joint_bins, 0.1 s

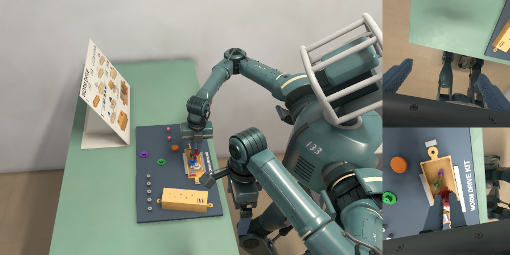R joints 85 61 -91 119 -95 87 -32, 393 -248 72, 0 0 -100, -100 0 0, 12. L joints 131 51 -97 111 -57 104 -118, 359 208 327, 0 0 -100, 0 -100 0, 110. Torso joints 341. Base. Camera 544 720 1047, -10 -74 -66, -99 11 2

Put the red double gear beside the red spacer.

126 128 127 128 126 127 128 1 128 128 128 128 128 128 128 255 128 128 128 128
